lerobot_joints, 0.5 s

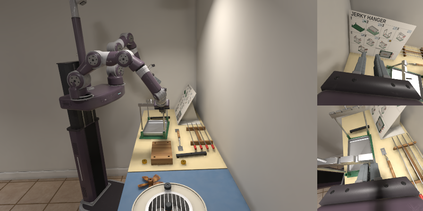R joints -16 48 31 68 -116 -53 -137, 463 93 212, -17 70 -70, 97 24 0, 9. L joints 80 8 44 105 99 42 30, 276 550 319, 72 26 -64, 35 -94 0, 26. Torso joints 849. Base. Camera 866 -1042 631, -34 89 -30, 94 34 -5
{"right_j1.pos": -15.8, "right_j2.pos": 47.9, "right_j3.pos": 30.6, "right_j4.pos": 68.4, "right_j5.pos": -116.4, "right_j6.pos": -53.2, "right_j7.pos": -137.2, "right_grip.pos": 10, "left_j1.pos": 79.8, "left_j2.pos": 7.9, "left_j3.pos": 44.2, "left_j4.pos": 105.1, "left_j5.pos": 99.4, "left_j6.pos": 42.0, "left_j7.pos": 30.2, "left_grip.pos": 27, "t1.pos": 849.3, "forward.pos": 0.0, "left.pos": 0.0, "turn_left.pos": 0.0}

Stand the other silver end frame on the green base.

{"right_j1.pos": -16.2, "right_j2.pos": 49.9, "right_j3.pos": 29.4, "right_j4.pos": 66.8, "right_j5.pos": -119.4, "right_j6.pos": -54.5, "right_j7.pos": -136.3, "right_grip.pos": 0, "left_j1.pos": 79.8, "left_j2.pos": 7.9, "left_j3.pos": 44.3, "left_j4.pos": 105.1, "left_j5.pos": 99.4, "left_j6.pos": 42.0, "left_j7.pos": 30.2, "left_grip.pos": 27, "t1.pos": 849.3, "forward.pos": 0.0, "left.pos": 0.0, "turn_left.pos": 0.0}
